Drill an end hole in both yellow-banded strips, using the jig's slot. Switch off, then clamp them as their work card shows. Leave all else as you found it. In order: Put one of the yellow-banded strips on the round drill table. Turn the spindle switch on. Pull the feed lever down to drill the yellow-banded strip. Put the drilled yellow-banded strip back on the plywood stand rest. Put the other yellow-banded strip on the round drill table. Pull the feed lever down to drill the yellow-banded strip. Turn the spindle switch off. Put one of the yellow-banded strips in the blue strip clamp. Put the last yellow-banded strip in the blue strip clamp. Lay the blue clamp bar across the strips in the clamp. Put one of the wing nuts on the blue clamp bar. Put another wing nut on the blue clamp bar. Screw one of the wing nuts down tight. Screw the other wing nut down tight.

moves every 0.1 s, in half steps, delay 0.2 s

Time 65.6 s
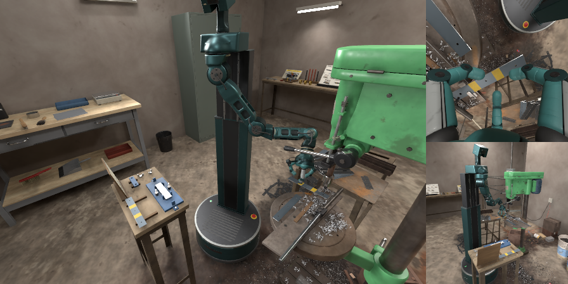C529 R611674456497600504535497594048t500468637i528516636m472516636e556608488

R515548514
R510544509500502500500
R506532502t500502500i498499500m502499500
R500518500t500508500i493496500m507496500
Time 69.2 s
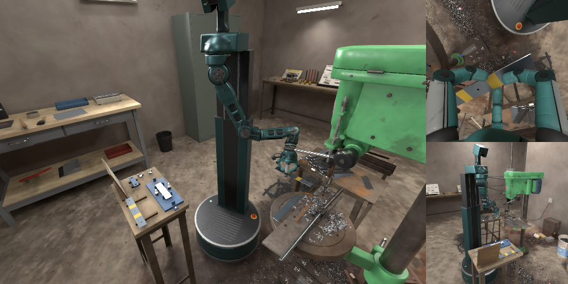C529 R600679476500600500537500593030t500474637i516509634m479512637e540618498

Ri500499500m505496497
Ri501499500m505496497
Ri501499500m504496497
Ri501499500m504496497
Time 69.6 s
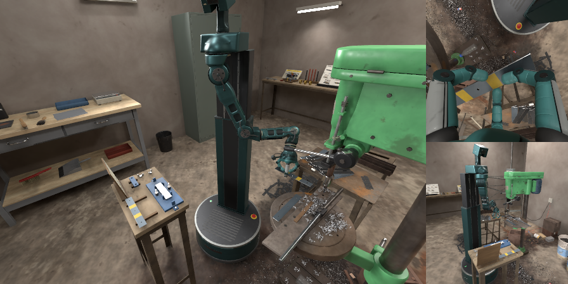C529 R600679476500600500537500593030t500474637i516509634m479512637e540618498

Ri501499500m504496496
Ri501499500m504496496
Ri501499501m504496497
Ri501499500m504496497
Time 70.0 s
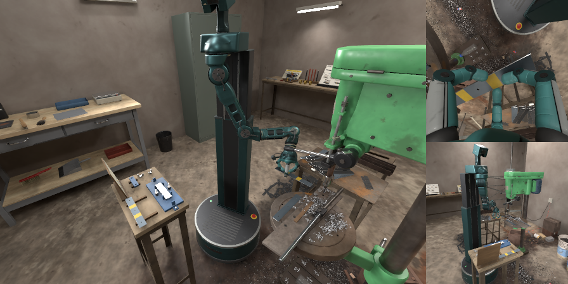C529 R600679476500600500537500593030t500474637i516509634m479512637e540618498

Ri501499500m504496497
Ri501499500m504496497
Ri501499501m504496498
Ri501499501m504496498
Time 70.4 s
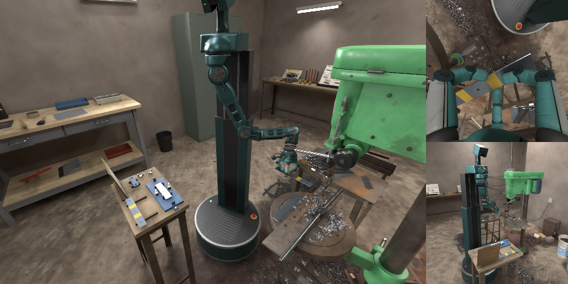C529 R600679476500600500537500593030t500474637i516509634m478512637e540618498

Ri501499501m504496498
Ri501499500m504496497
Ri501499500m504495497
Ri501499500m504495497
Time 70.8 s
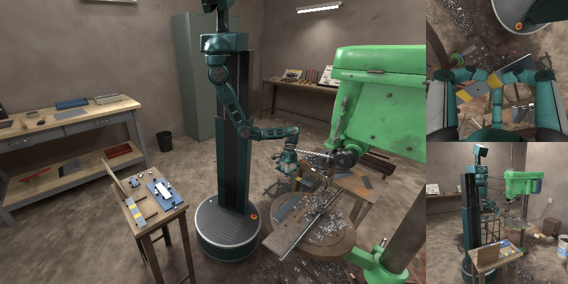C529 R600679476500600500537500593030t500474637i516509634m478512637e540618498

Ri501499501m504495497
R500498500498500499500i501499501m504495497
R495498497497504497500i501499501m504495497
R487496488495510495500i501498500m504495497
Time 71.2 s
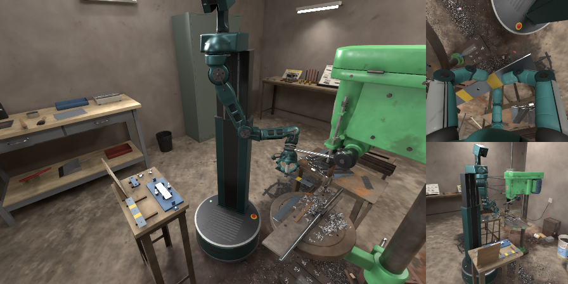C529 R600679476500600500537500593030t500474637i516509634m479512637e540618498

R475494477494518490500i501498500m504495497
R463492467492526485500t500505498i501498500m504495497
R448494455491538481500i501498500m504495497
R434496445490548477500i501498500m504495497
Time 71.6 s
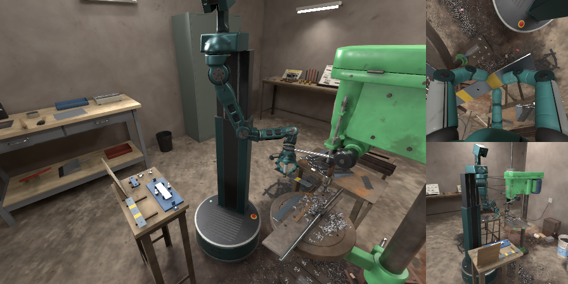C529 R595678471507600495548501588029t500474637i515509634m478512637e534621498

R418502437490558475500t500504498i501498500m504495497
R405512431492566475500i501498500m504495497
R398522433498574477500i501499500m504495497
R396532439504578478500m504494496
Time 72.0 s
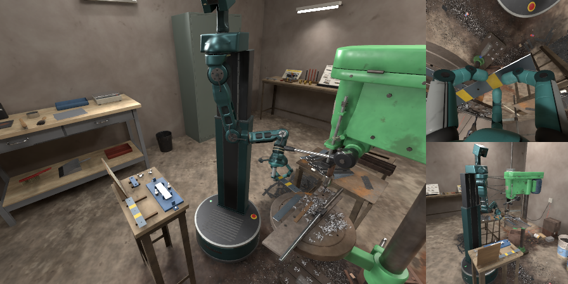C529 R581679460519597485575495566029t500474637i515509634m478512637e518625498

R401538445507580481500m504494496
R410542451509580484500m504494496
R416540457510582484500t500503498m504494497
R420538460512582487500m504494497
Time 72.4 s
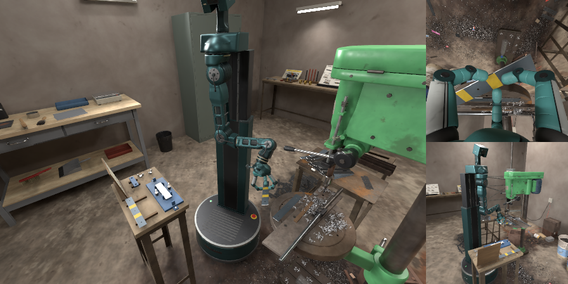C529 R558687445522594475597478506029t500474637i515509634m478512637e508625499

R425534461509582488500m504494497
R429530462507582488500t500504498m504495497
R431524465507584488500m504495497
R433518465507584489500m504495497
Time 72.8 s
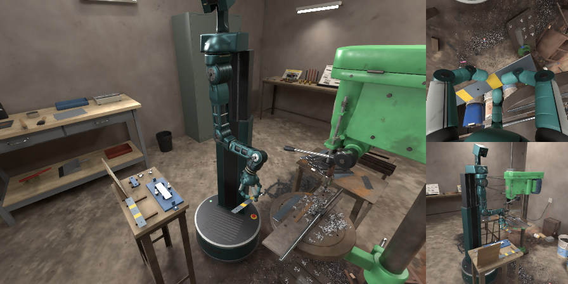C529 R541695437516594471579470447029t500474637i515509634m479512637e508625498

R433512463505584489500m504495497
R431506463503584490500m504495497
R431500463502582492500m504495497
R431494463502582492500m504495497
